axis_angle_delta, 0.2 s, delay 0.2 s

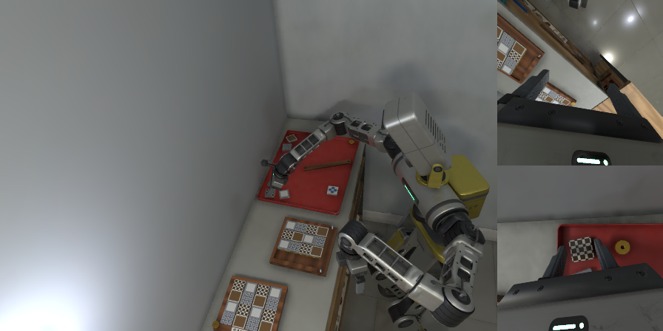R 549 -418 38, 47 -17 -87, -33 -94 0, 52. L 402 221 298, 0 0 -100, 0 100 0, 110. Base. Camera 649 830 1466, -2 -71 -71, -97 19 -16

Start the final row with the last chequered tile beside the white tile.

right position: -0.1 0.1 -1.7; rotation: 0.14 -0.98 0.11 0.1
left position: 0.0 0.0 0.0
base: 0.0 0.0 0.0
